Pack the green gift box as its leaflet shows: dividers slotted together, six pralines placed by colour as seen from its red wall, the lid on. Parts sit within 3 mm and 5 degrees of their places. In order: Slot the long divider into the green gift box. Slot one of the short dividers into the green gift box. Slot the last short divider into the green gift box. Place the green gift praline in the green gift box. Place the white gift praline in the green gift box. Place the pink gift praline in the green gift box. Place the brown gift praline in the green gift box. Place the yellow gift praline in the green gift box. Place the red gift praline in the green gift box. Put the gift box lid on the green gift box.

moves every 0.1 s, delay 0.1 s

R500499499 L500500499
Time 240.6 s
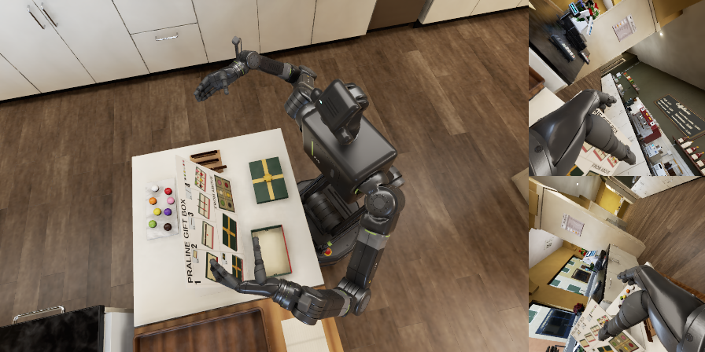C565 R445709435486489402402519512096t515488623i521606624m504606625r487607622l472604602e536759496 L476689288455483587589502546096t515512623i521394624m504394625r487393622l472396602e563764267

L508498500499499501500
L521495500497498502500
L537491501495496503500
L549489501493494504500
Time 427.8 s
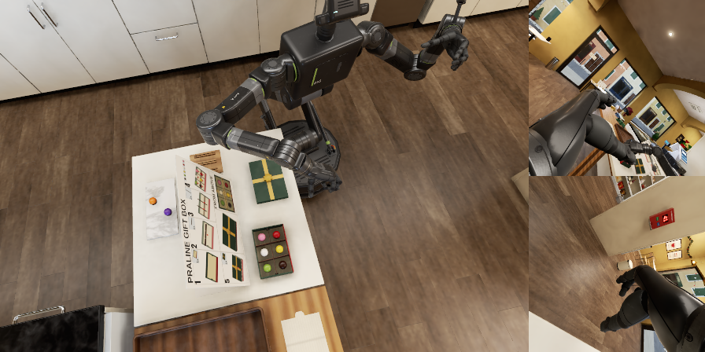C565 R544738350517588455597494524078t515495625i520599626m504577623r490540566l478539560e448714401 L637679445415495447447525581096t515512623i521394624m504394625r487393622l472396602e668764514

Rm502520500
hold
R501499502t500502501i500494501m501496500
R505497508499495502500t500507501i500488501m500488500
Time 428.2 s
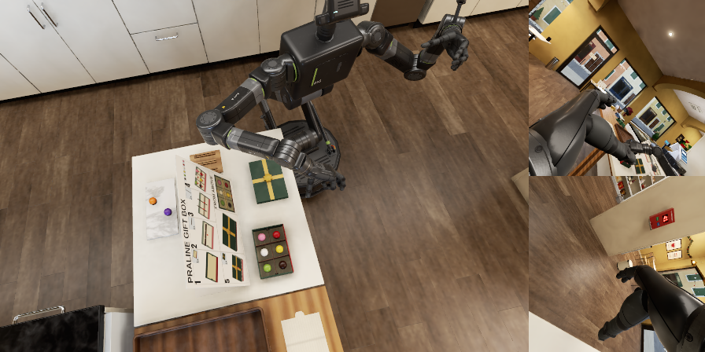C565 R544738350517588455597494524096t515488623i524605624m506606626r490540566l478539560e448714401 L637679445415495447447525581096t515512623i521394624m504394625r487393622l472396602e668764514

R506497516499490505500t500511501i500485501
R495506525498485508500t500513501i500487500m500488500
R479517530498483510500i500488500m500488500e487499512
R461523530500482512500i500488500m500488500
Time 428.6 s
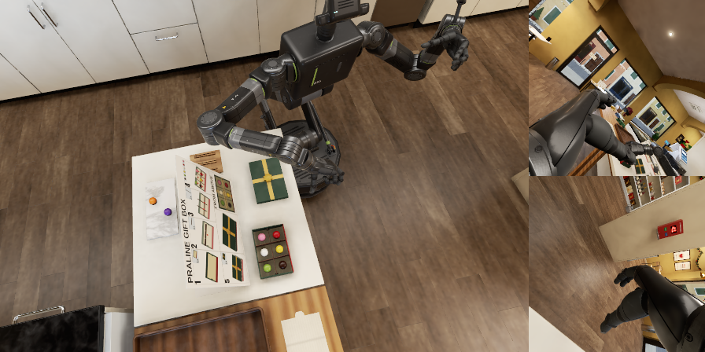C565 R544740357517588455593501537073t515501626i524588625m506591625r490540566l478539560e449713400 L637679445415494447447525581096t515512623i521394624m504394625r487393622l472396602e668764514

R452520528503483513500t500503498i500495500m500489500
R449518524507485513500t500507499i500495500m500495500
R450515520511486512500t500510500m500496500
R452514516514486511500t500501500i500499500
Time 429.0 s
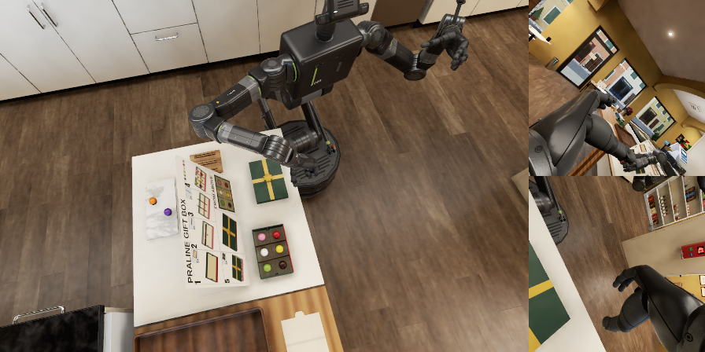C565 R526747367511592462582513556056t515508624i524579625m506579626r490540566l478539560e441714408 L637679445415495447447525581096t515512623i521394624m504394625r487393622l472396602e668764514

R456513514516486509500t501504500i500496500m500496499r500500499l501500499
R458513513518486507500t500501500i500499500m500499500r500500501l501500500
R460512512519487505500t500505500
R461513510519488503500t500501500
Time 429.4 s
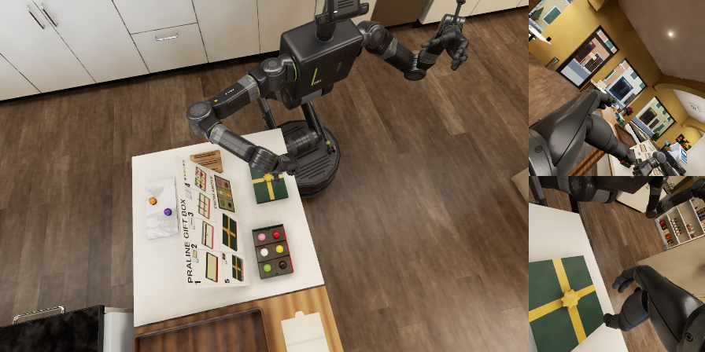C565 R509753373506598483568508573050t515512624i524576625m506576625r490540566l479539559e438716412 L637679445415495447447525581096t515512623i521394624m504394625r487393622l472396602e668764514

R464514509518488501500t500506500i500498500m500498500r500500499l500500499
R471513507516490499500t500503500i500501500m500501500r499500500l499500500
R479512505512492499500i500501500m500501500
R489508502507496500500l500500501
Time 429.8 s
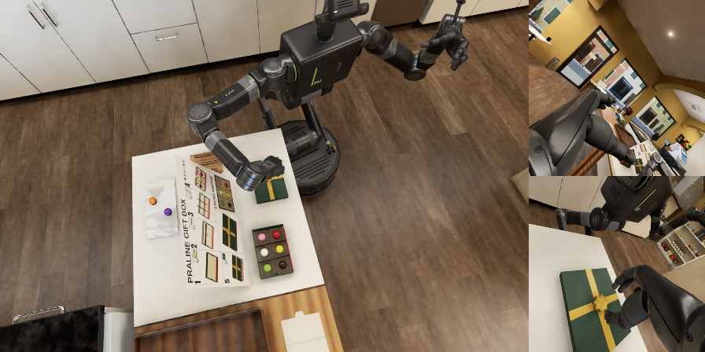C565 R496758376507600506557491582045t515516625i524576625m506576625r490540566l478539559e437717412 L637679445415495447447525581096t515512623i521394624m504394625r487393622l472396602e668764514

R496503501
hold
hold
hold
hold
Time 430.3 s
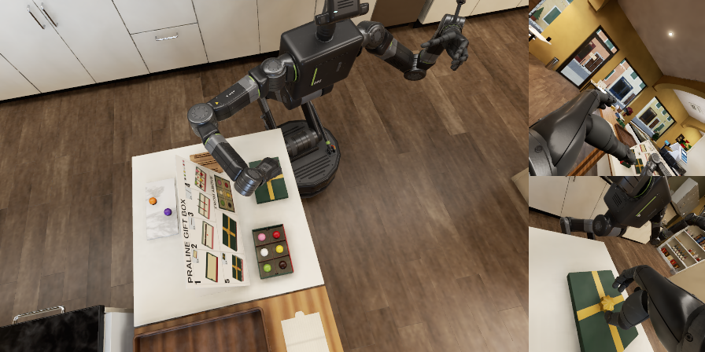C565 R494760377507599510555488583046t515517625i524577625m506577625r490540566l479539560e438717411 L637679445415495447447525581096t515512623i521394624m504394625r487393622l472396602e668764514

R501499500
hold
R501500500
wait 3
R501506500
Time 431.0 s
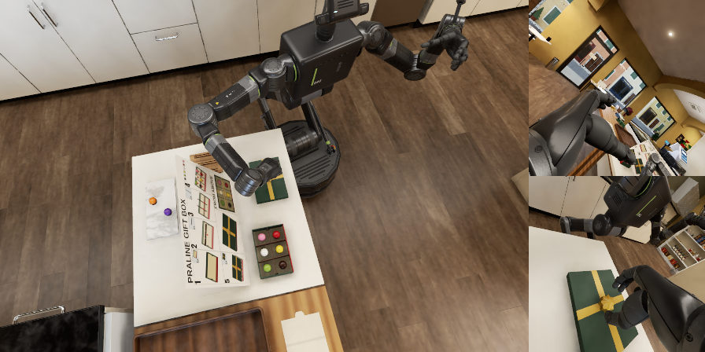C565 R495760377506599510555488583046t515517625i524577625m506577625r490540566l479539560e438718411 L637679445415495447447525581096t515512623i521394624m504394625r487393622l472396602e668764514

R501513500
R500516500
R500514500
hold
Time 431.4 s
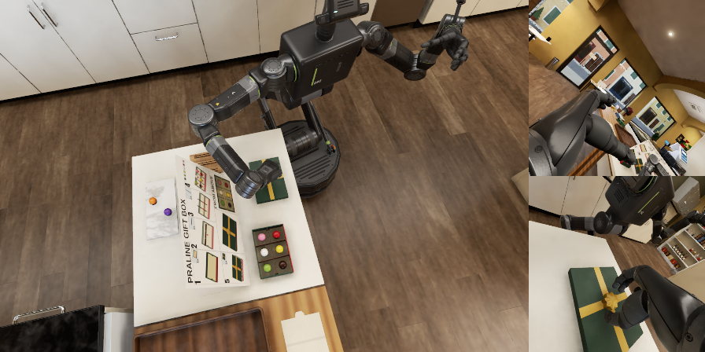C565 R495764377506599510555488583046t515517625i524577625m506577625r490540566l479539560e438718411 L637679445415495447447525581096t515512623i521394624m504394625r487393622l472396602e668764514

R501503501
hold
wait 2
Rt500505500i500495500m500495500
hold
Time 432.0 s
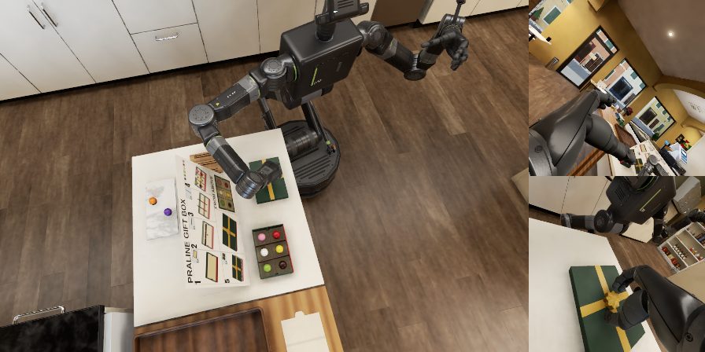C565 R495765377506599510555489583046t515516624i524577625m506577625r490540566l479539560e438718411 L637679445415495447447525581096t515512623i521394624m504394625r487393622l472396602e668764514

Ri500495500m500495500
Rt500505500i500495500m500495500
Ri500495500m500495500
Rt500506500i500495500m500495500
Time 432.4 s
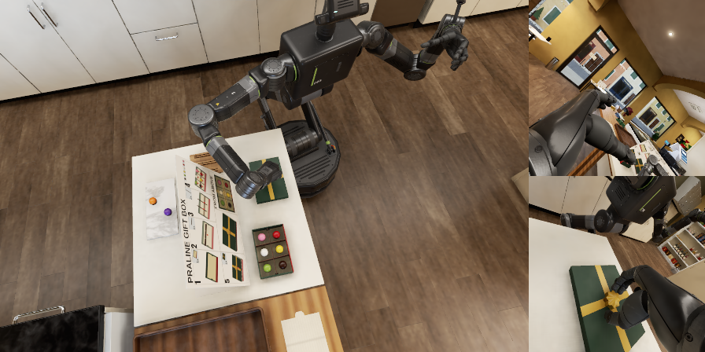C565 R495765376506599509555489583039t515517625i524571625m506571625r490540566l479539560e438718411 L637679445415495447447525581096t515512623i521394624m504394625r487393622l472396602e668764514

R500502501i500501500m500499500
Rt499506500i500501500
Rt499507500
Rt500507500
Rt500508500
